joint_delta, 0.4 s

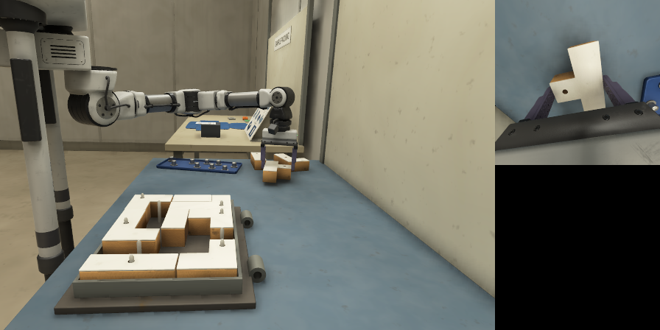R joints -33 90 85 91 90 95 65, 780 -117 51, 0 0 -100, -84 54 0, 88. Torso joints 606. Base. Camera 243 -1010 316, 42 87 -25, 91 -42 3

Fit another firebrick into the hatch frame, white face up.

R519562455513434542449490 B500500500
